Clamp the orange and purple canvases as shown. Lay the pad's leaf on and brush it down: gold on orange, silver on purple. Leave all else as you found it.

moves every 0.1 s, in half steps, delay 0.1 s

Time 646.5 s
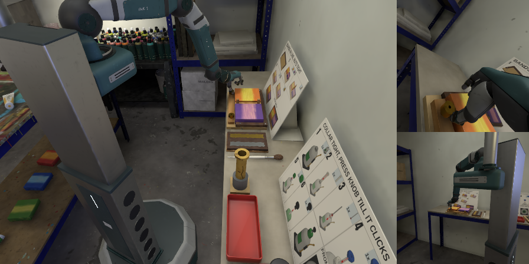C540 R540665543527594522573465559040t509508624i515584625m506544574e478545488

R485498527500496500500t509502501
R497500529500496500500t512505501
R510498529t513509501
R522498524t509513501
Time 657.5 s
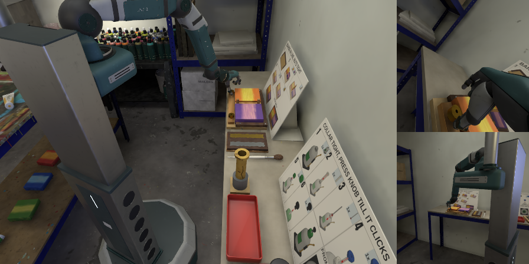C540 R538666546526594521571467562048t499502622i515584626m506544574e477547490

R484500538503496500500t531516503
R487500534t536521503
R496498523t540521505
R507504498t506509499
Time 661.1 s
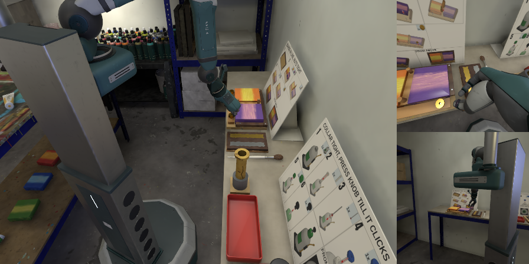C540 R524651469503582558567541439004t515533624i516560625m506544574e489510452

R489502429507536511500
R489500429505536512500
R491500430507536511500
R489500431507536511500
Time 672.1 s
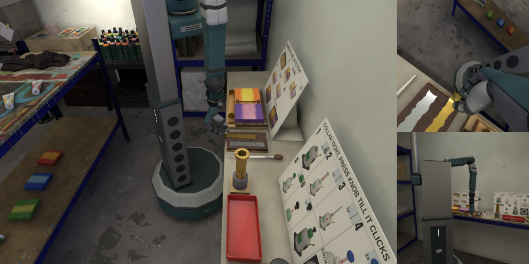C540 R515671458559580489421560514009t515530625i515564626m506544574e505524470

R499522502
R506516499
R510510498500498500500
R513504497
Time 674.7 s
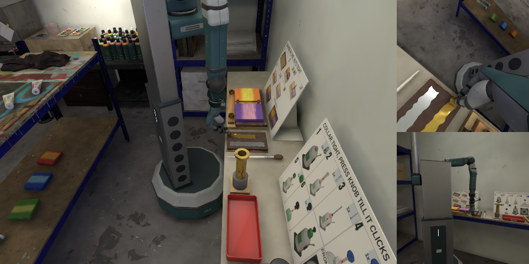C540 R517670458560580492421560510000t515539625i516552626m506544573e506523470

R511456499500496500500
R513452497
R513452497500498500500
R513452497500496500500
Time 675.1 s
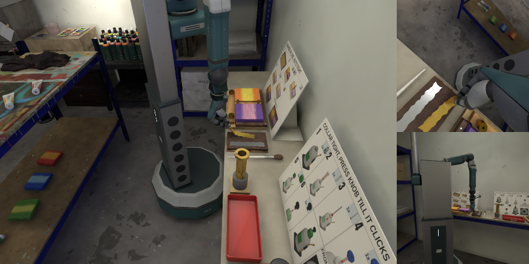C540 R519661458560580493421560508000t515539625i516552626m506544573e507515473

R514452499
R514452496500496500500
R513452497
R513452497502496501500
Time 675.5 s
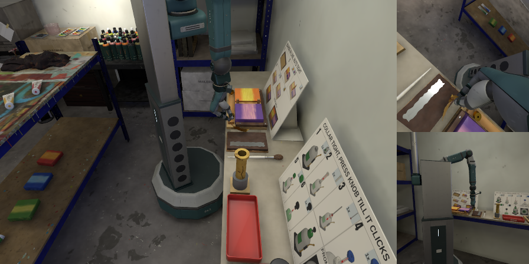C540 R522651457560580495421560507000t515539625i516552626m506544573e507506477

R513452497
R513452497500496500500
R513452497
R511454499500498500500
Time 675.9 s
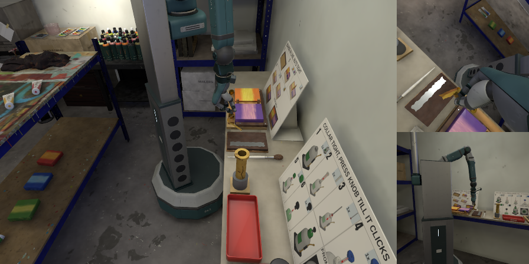C540 R524641457560580496420560505000t515539625i516552626m506544573e507497482

R508458499
R504466498
R501474498
R500484500
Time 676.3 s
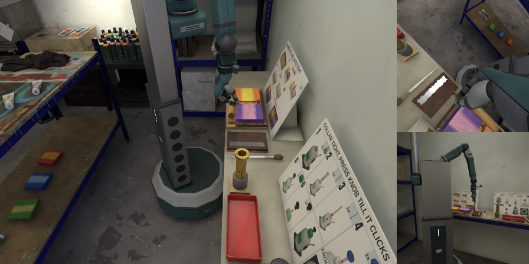C540 R526633457560580497420560504000t515539625i516552626m506544573e506490487

hold
hold
hold
hold
hold
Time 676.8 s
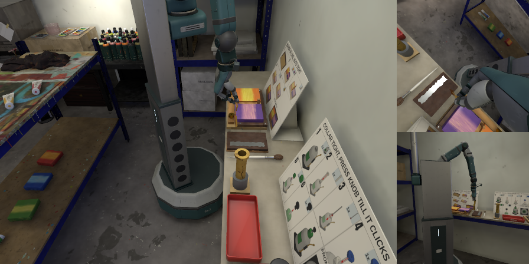C540 R526631457560580497420560504000t515539625i516552626m506544573e505488488

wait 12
R504498511500496500500
R508496525500490500500
R511494540500486500500
R514494548500482500500
R516494555500480500500
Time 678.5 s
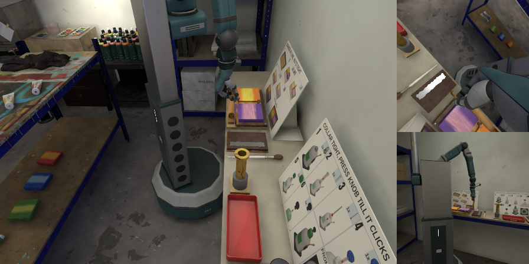C540 R528630461560580500420560500000t515539625i516552626m506544573e506487490

R518492557500480500500
R517492558500478500500
R518492559500478500500
R518492559500478500500
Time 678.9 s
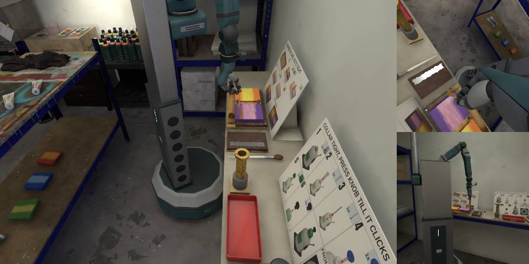C540 R531629473560580509421560488000t515539625i516552626m506544573e510484495

R518492557500476500500
R518492557502476501500
R517492558500474500500
R517492558500474500500
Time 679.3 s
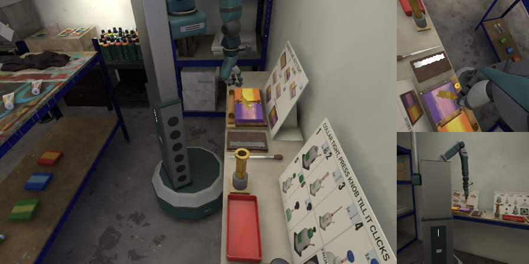C540 R535627486557580519424560475000t515539625i516552626m506544573e514481501

R518492557500474500500
R519494555500474500500
R518496554500474500500
R516498552500472500500
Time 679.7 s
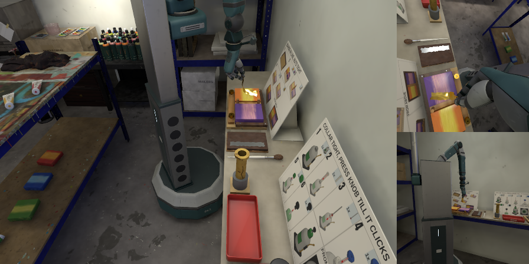C540 R539626498553580529430560461000t515539625i516552626m506544573e518479508

R517498551500472500500
R517498551500474500500
R517500551500474500500
R517500548500472500500
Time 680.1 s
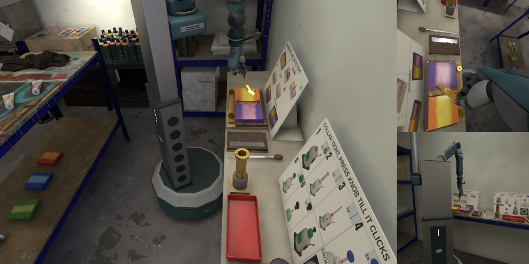C540 R542625509546580539439560449000t515539625i516552626m506544573e523479514

R516502547500472500500
R516502547500474500500
R516504547500474500500
R517504545500474500500
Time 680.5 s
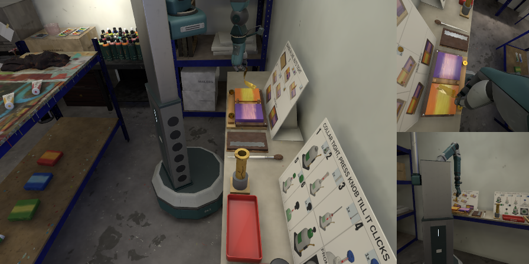C540 R545626519538580547450560438000t515539625i516552626m506544573e527479520

R517506545500472500500
R517506545500472500500
R517506545500472500500
R517506545500474500500
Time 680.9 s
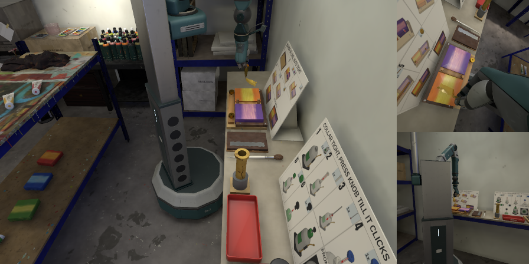C540 R548627529528580553463560429000t514539625i516552626m506544573e531480527

R517506545500474500500
R517506545500474500500
R517506545500474500500
R517506542500476500500
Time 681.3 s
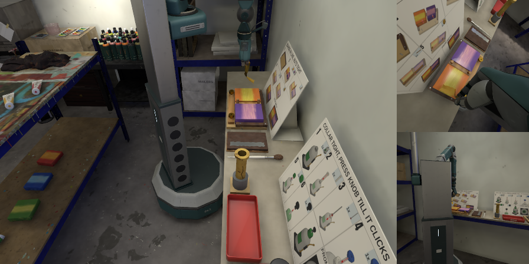C540 R551628539517580558477560423000t514539625i516552626m506544573e535481534

R513504537500478500500
R510502529500482500500
R506502521500488500500
R504502511500494500500
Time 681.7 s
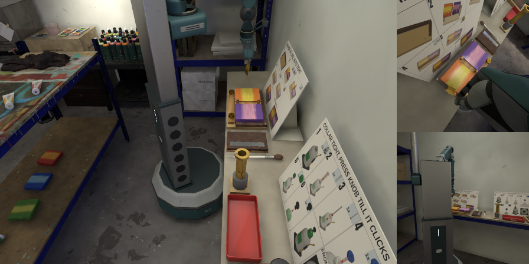C540 R554629547508580560489560421000t514539625i516552626m506544573e537482540

hold
hold
hold
hold
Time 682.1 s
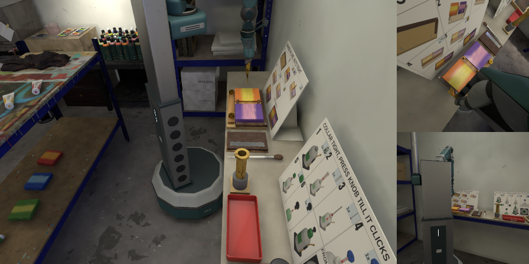C540 R554629548506580560492560421000t514539625i516552626m506544573e538483541

R506510499500504500500
R513520497500508500500
R513526490500510500500
R510526482500508500500
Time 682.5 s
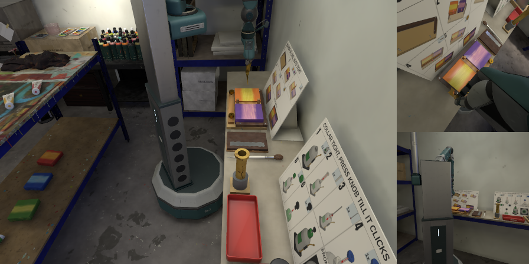C540 R555631548508580560489560421000t514539625i516552626m506544573e539484541

R504522477
R499518473500502500500
R497514472
R497514472
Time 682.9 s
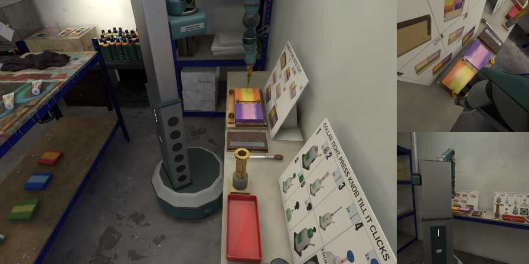C540 R557636544510580559486560421000t514539625i516552626m506544573e543489537

R496516473
R496520473
R495522475
R495524475
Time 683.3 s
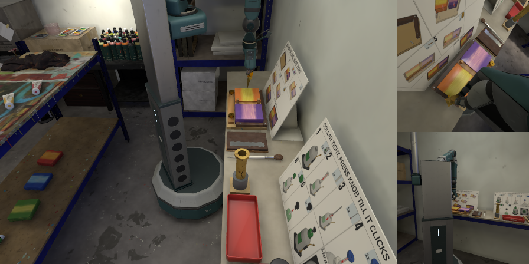C540 R556639538510580559486560421000t514539625i516552626m506544573e544492532

R495526475
R493526474
R495526475
R495526475
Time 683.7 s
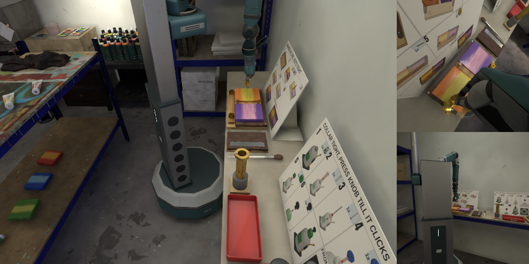C540 R555645533510580559486560421000t514539625i516552626m506544573e546497526

R494526476
R494526476
R497526479
R497524479
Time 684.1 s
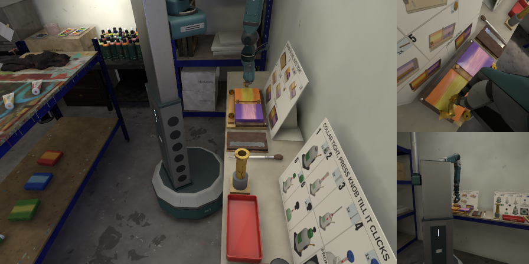C540 R554650528510580559486560421000t514539625i516552626m506544573e547503520

R495524481
R495524481
R495524481
R495524481
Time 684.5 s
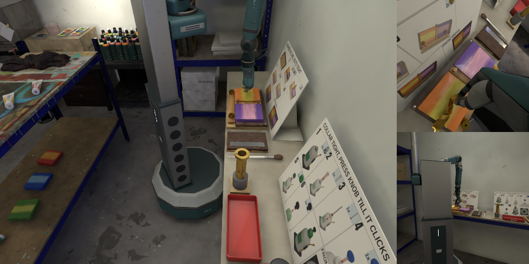C540 R553655523510580559486560421000t514539625i516552626m506544573e548508516

R495524481
R495526481
R497524482
R496520486
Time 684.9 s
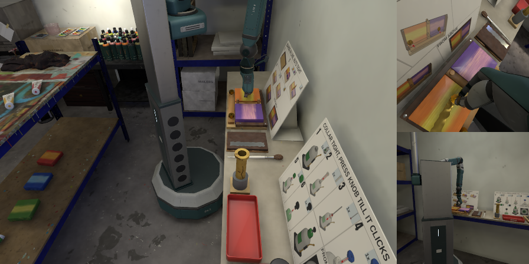C540 R552660519510580559486560421000t514539625i516552626m506544573e548513511

R498510490
hold
R500500500
hold
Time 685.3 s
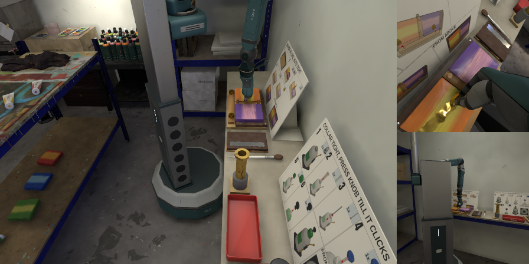C540 R551663517510580559486560421000t514539625i516552626m506544573e547516509

hold
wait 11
R500494500
R500490500t501501499i500499499
R500492500t501497499i500505500m500500501
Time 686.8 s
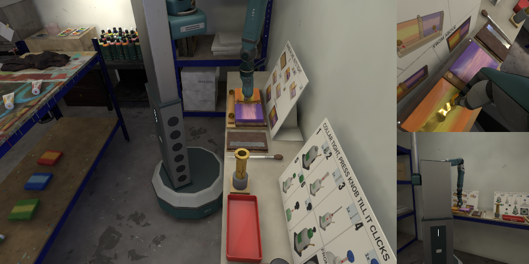C540 R551662517510580559486560421000t514539625i516552626m506544573e547515509

R498496499t501493500i499509500
R499498492500502500500t501493500i499510500m500500502
R497500485500506500500t500495500m500500501
R497500479500508500500
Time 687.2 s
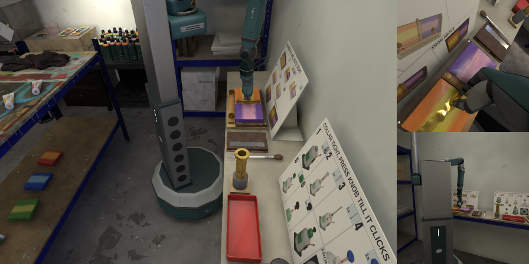C540 R551662516511580559485560422004t515533625i516560625m506544574e547514508

R495496481500508500500
R497482485
R498468490500502500500
R498464493500502500500
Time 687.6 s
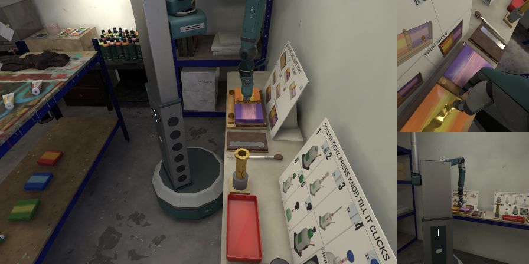C540 R551659512513580559482560422006t515531624i516562625m506544574e544513506

R498470496
R500482497
hold
hold
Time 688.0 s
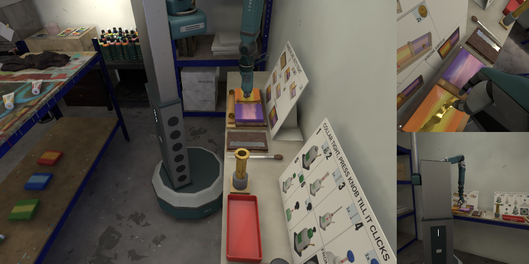C540 R550654512514580559481560422006t515531624i516562625m506544574e542507506

hold
R503500490500494500500t500502500i500499500
R505498475500484500500m500500499
R510498459500474500500
R513498451500468500500i500499500
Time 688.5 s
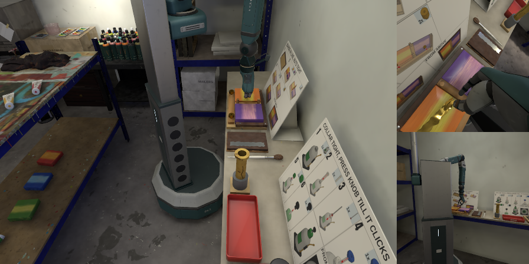C540 R551654509511580559485560422005t515533624i516561625m506544574e541507505

R512498448500466500500t500501500
R512498448500464500500t499500500m500500501
R514498449500464500500t499500500
R514500449500464500500t500499500
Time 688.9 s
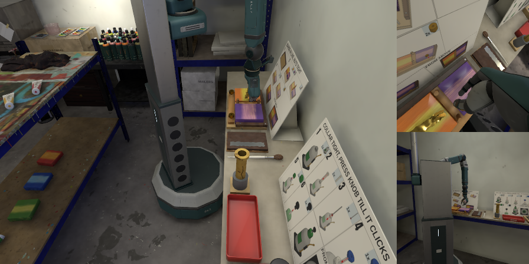C540 R553654499496580560504560420004t515534624i516561625m506544574e538507500

R513500451500464500500
R511498452498462499500
R511498452498464499500
R510500454500464500500
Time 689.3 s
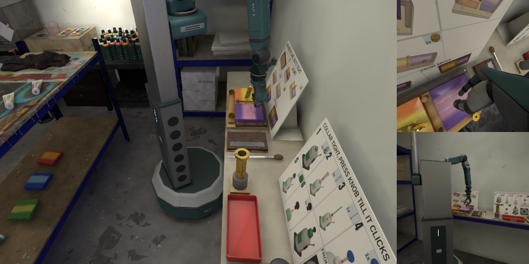C540 R555653489481580557525560424004t515533624i516561625m506544574e535509496

R508502452500464500500t500501500
R506504453500464500500
R503508450500464500500
R498510449500464500500
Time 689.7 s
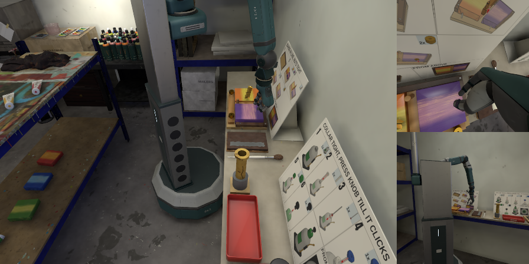C540 R556654478467580550544560434004t515533624i516561625m506544574e534513492

R495514446498464499500
R492516447498462499500
R492516447500462500500
R492516447500464500500
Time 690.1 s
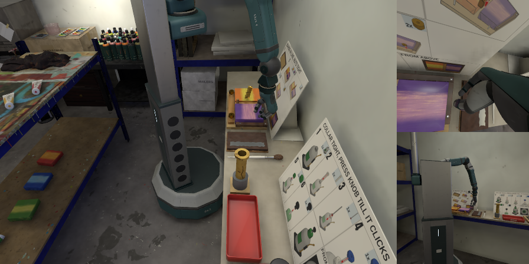C540 R554656467455580540560560447003t515534624i516561625m506544574e532518488

R491516448500464500500
R491516448500464500500
R491516448500464500500
R491516448498464499500
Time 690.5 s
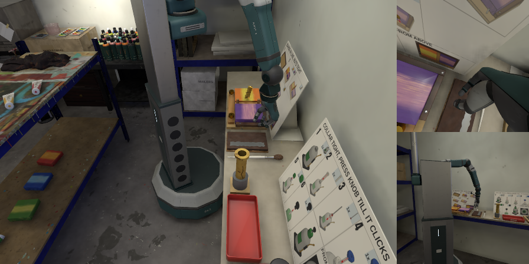C540 R552660456446580527572561465003t515534624i516561625m506544574e529525484

R490516450498464499500
R490516453500466500500
R492512462500472500500
R495510472500480500500
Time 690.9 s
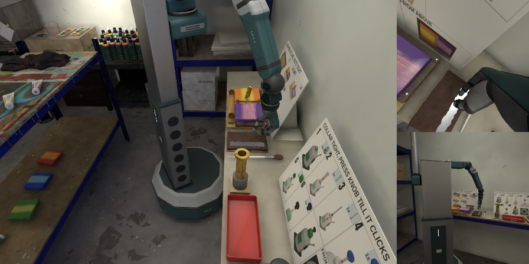C540 R550663444441580512578560484003t515534624i516561625m506544574e527532480

hold
R498502496498496499500
hold
hold
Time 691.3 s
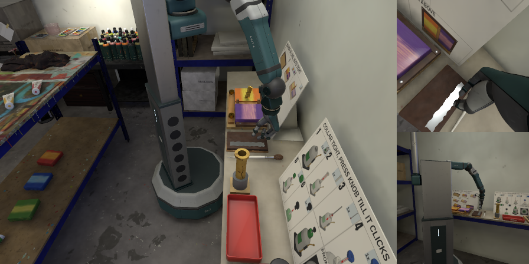C540 R549665441440580507579560492003t515534624i516561625m506544574e526535479

R500512500500504500500
R502522501500506500500
R502526501500506500500
R500522500500504500500
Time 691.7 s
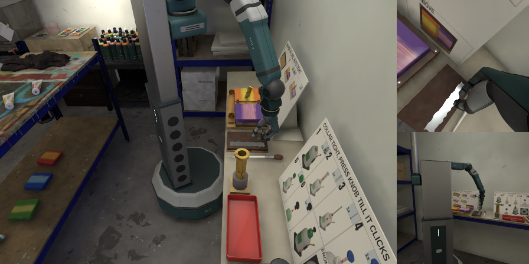C540 R549667441440580507579560490003t515534624i516561625m506544574e526537479

R500518500
R500516500
R508510499500498500500
R514504499
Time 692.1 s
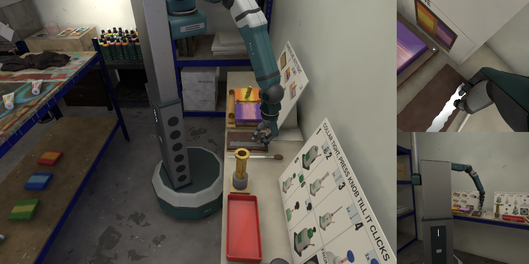C540 R549671441440580509579560489003t515534624i516561625m506544574e526541479

R518500500500498500500
R518500500500496500500
R520500498
R518500497500498500500
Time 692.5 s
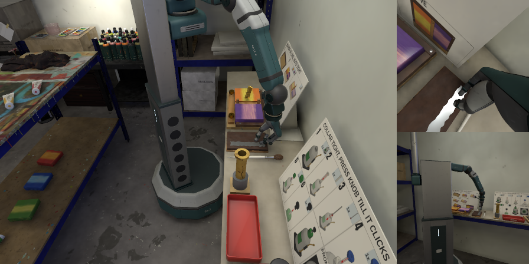C540 R553671440440580508579560490003t515534624i516560625m506544574e527543480

R517500498500498500500
R517498498500496500500t500496500i499503500
R514490499
R514484499
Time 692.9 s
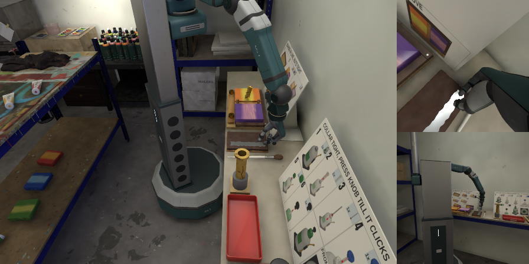C540 R556671440440580506579560492004t515533624i516561625m506544574e529545481

R524488499500496500500
R537496499500494500500i500501500
R541502498500494500500
R534502497500496500500
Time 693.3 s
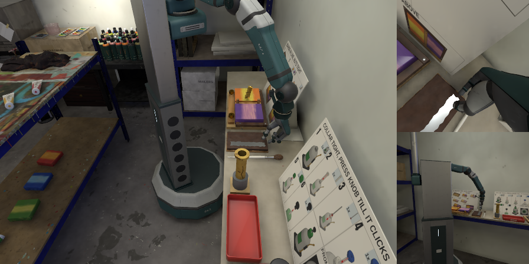C540 R562669440440580505579560494008t515530624i515563625m506544575e531546483

R518502500
R506500499
hold
hold
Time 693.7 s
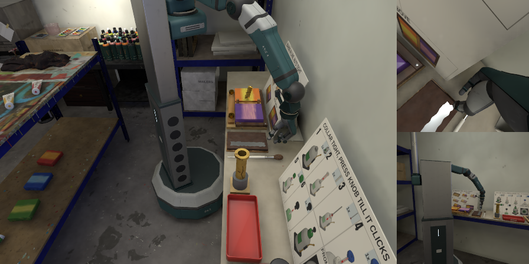C540 R566669439440580504580560496009t515530624i515563625m506544575e532550484

R486498501t500501500i500499500
R471498504500504500500m500500499
R456496505500506500500t500503500i500497500
R449496505500508500500t500501500i500499500
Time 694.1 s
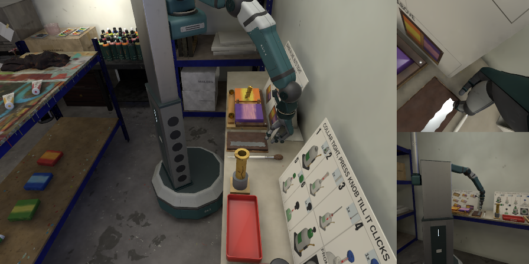C540 R562669440440580505579560494007t515531624i515562625m506544574e531548483

R449496505500508500500t500502500i500498500
R452498504500508500500t500501500
R463502503500506500500t500499500i500499500m500500501
R477508502500504500500t500501500i500499500m500499500
